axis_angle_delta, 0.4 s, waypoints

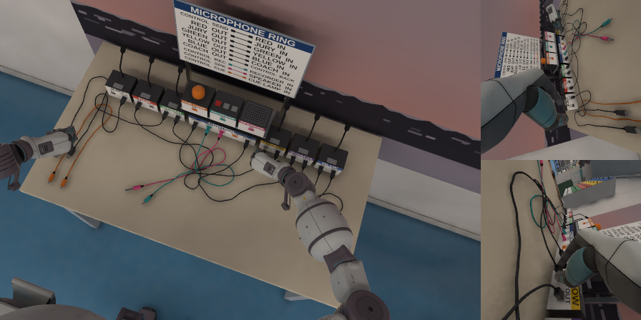R 783 -174 46, 64 15 -75, 0 98 20, 2, tips 19 42 153, 24 73 155, 8 56 79. L 552 457 215, 61 36 -70, -50 86 1, 12, tips 21 -35 153, 23 -81 154, 8 -54 93. Base. Camera 218 -181 1477, 34 5 -94, 34 -94 7

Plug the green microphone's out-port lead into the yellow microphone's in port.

right position: 1.1 0.0 -0.1; rotation: 0.60 0.80 -0.09 0.4; gripper: 0.0; thumb: 0.0 0.9 -0.3; index: 0.2 -0.9 -0.3
left position: 0.0 0.0 0.0; gripper: 1.2; thumb: 0.0 0.0 0.0; index: 0.0 -0.1 0.0; middle: 0.0 0.0 0.0
base: 0.0 0.0 0.0
